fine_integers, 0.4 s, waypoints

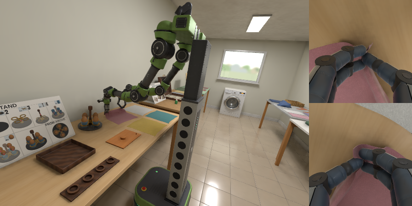R 653 -113 876, 2 1 -100, -84 -54 -3, 0, tips 0 -5 141, 12 6 144, -12 7 144. L 659 113 877, 3 -1 -100, 85 -52 3, 0, tips 0 11 144, 12 0 146, -12 1 144. Base. Camera -323 1123 1381, 41 -87 -26, -89 -45 11
65301,-11288,87645,-27359,14947,-214,0,0,-477,14113,1152,625,14396,-1152,693,14423,65949,11263,87747,27184,15226,291,0,0,1075,14359,1151,-45,14598,-1152,132,14385,0,0,0

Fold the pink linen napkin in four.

62657,-11310,90079,-27037,14769,-504,0,0,900,13397,1152,-586,13789,-1151,-611,13811,63235,11589,90118,26872,15052,611,0,0,-969,13275,1151,1642,13579,-1151,1401,13682,4,-14,0
